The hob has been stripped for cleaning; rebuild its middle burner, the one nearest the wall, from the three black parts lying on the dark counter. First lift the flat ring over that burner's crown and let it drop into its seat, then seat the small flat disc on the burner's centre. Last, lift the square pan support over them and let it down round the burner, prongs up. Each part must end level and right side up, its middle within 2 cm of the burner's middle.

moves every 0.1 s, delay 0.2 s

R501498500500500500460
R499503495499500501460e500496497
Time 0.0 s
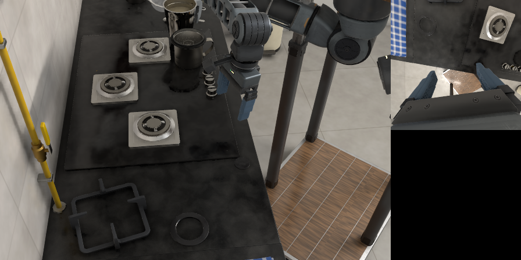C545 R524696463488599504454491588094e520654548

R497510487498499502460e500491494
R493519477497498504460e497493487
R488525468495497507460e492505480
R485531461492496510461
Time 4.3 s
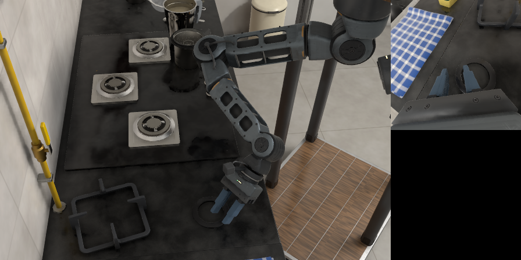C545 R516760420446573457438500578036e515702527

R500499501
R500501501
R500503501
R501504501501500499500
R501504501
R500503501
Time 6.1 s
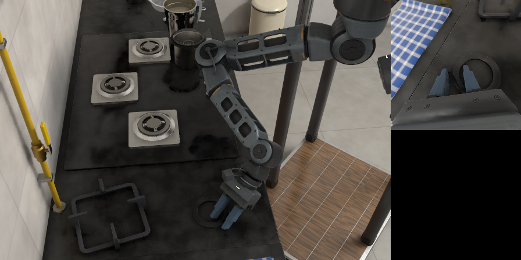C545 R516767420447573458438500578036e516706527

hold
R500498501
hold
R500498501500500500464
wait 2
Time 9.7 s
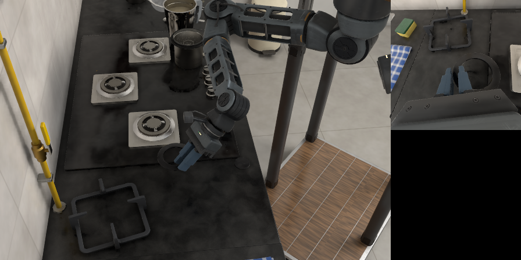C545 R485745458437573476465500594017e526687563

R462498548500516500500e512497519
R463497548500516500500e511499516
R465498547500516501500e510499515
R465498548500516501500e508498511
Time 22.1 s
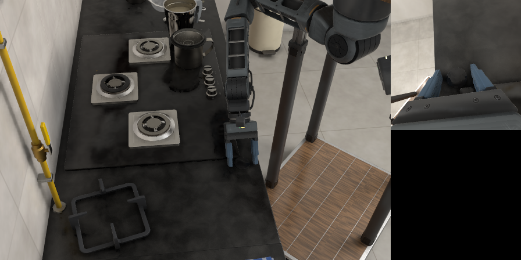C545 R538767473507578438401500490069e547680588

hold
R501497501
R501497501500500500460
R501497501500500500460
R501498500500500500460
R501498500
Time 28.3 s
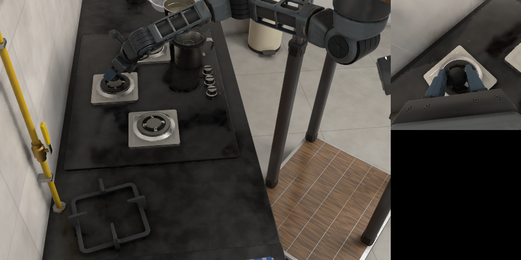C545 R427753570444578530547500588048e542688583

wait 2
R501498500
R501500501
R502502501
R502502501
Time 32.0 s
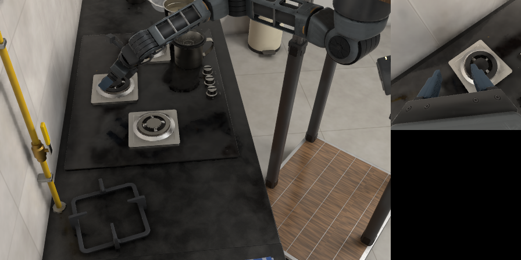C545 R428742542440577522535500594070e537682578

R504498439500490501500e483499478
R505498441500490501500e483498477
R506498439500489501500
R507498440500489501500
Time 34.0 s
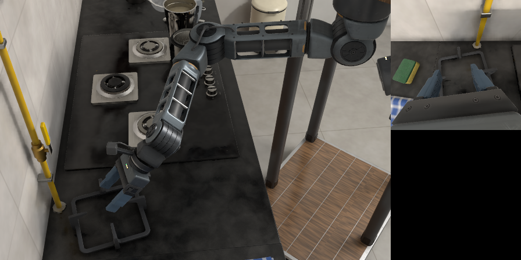C545 R443742418434572477467500595070e511686516

R507514477
R503512490
R501507499
R501501500500499500500
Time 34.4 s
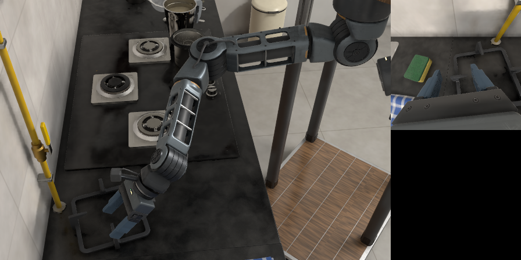C545 R445748407434572477467500594070e511689505

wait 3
R501498501
hold
R500498501
R500498501
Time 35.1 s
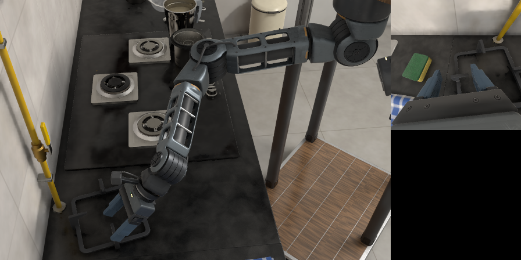C545 R445749407435572477466500594070e511690505

hold
hold
R499504502500501500500
R497510503
R497514502500501500500
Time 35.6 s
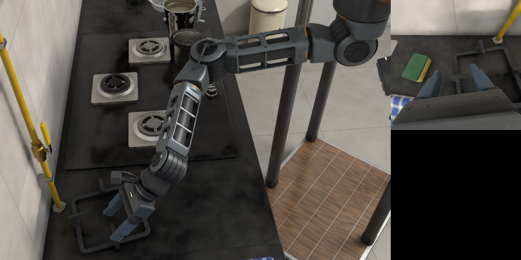C545 R444750408435572477467500594070e511690505

R499515501500501500500
R500514501
R500511501
R501505501
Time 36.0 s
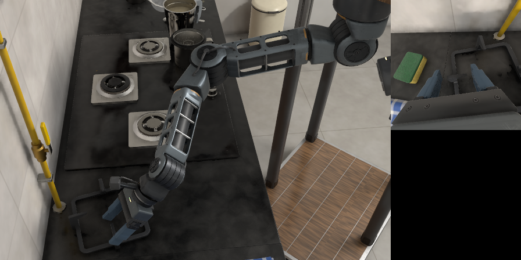C545 R443756408434572478468500595070e512694504

hold
hold
R501498501500501500460
R501498501500501500460
R501498500500500501460
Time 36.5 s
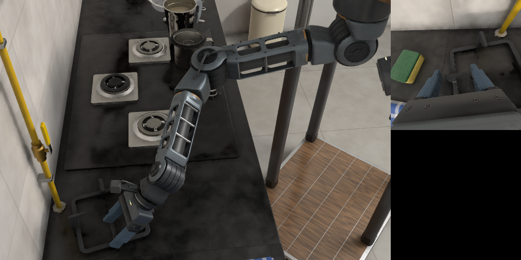C545 R443758408434572478468500595070e512696504

hold
hold
R501498501499500500460
R501498501499500500460
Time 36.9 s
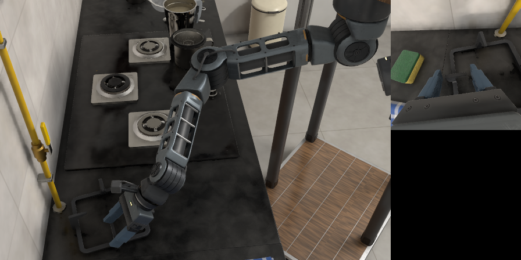C545 R443758408434572478468499595053e512696504

R500498501500500500490
R501497501500500500490
R501494501500500500490
R502489501
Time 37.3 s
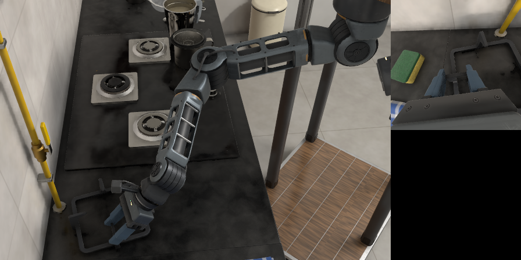C545 R443758408434572478468500595049e512696504

R504481501
R506476501
R507474501
R506478501
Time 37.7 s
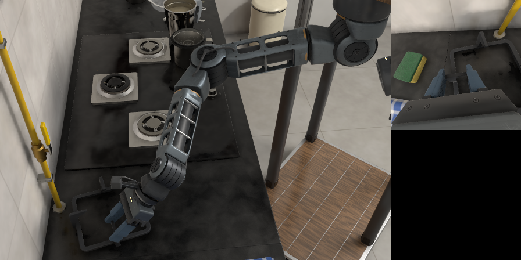C545 R445753408434572477469502595049e511693506

R503485501
hold
hold
R501496501502500501500
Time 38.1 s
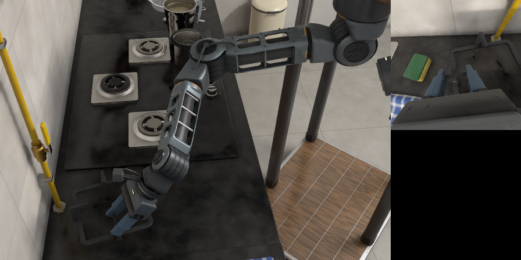C545 R446748408434572477468502595049e511691507

R502496501503500501500
R502491502
R502482504502500502500
R502474513e498485513
R505472527502501501500e498482526
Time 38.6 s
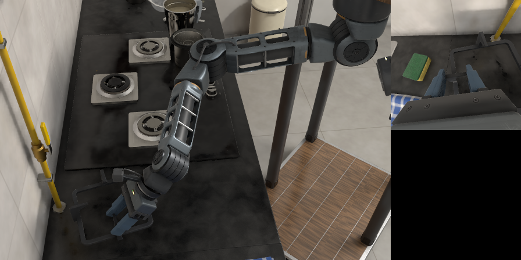C545 R446747409435572478468501595049e511689507

R506477542502502501500e499483538
R508485551e502488549
R508492556502502501500e505494551
R508495558502503501500e508495552
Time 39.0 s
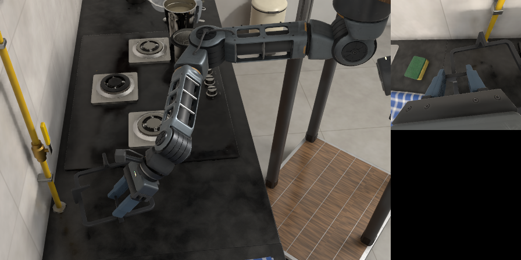C545 R448738421433572479470500595049e511683522

R508497557502503501500e511497552
R507498557501503501500e513495549
R505497558502503501500e515495547
R503497557502503501500e518495547
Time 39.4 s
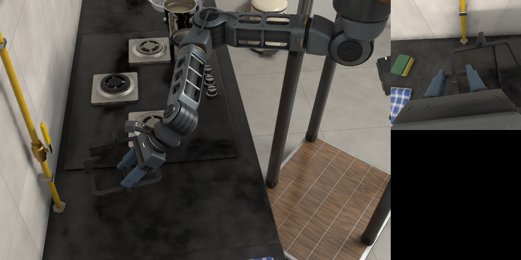C545 R452737444433572481473500596049e516683544

R501497558502503501500e520495545
R498497558502504501500e521495541
R495497558502504500500e522496538
R493496556502504500500e523492537
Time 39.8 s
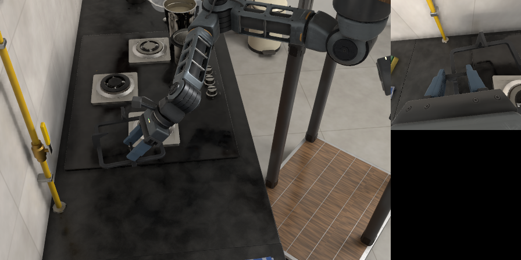C545 R453737468432571484478500597049e525682563

R490498558502504501500e523493533
R487496554502504501500e522493529
R484495555502504501500e520492524
R483497554502504501500e518493520
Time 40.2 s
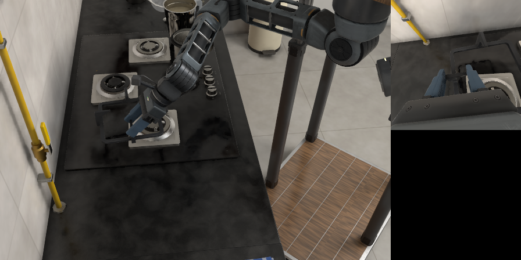C545 R450737491431571487483501598049e536680577

R481496553503504501500e516492518
R480496552e514492515
R479496551502503501500e513493513
R478495552502503501500e511493511
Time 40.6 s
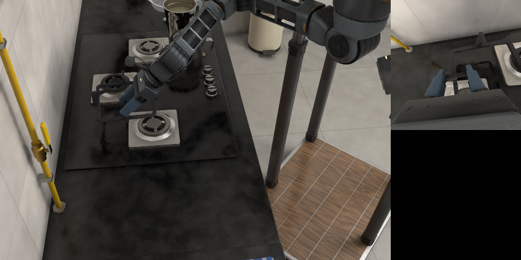C545 R442738514431572491488500599049e543678585

R479500552502503501500e508496508
R479504551502503501500e506499506
R483511544
R488519532
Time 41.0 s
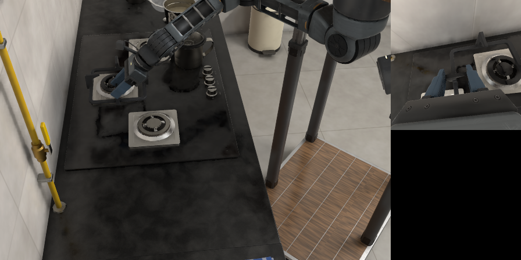C545 R433739536430571493491501600049e548677589

R494521519
R499518508
R501510501
hold
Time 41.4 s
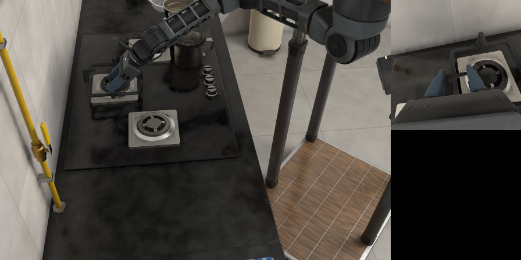C545 R429747548430571494492501600049e548682589

hold
hold
hold
hold
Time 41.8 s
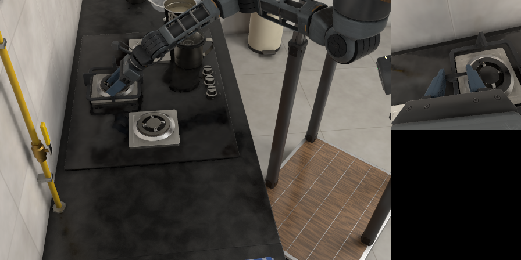C545 R429750548430571494492501600049e548684589

hold
hold
R502495500
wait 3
R501497500502500500500
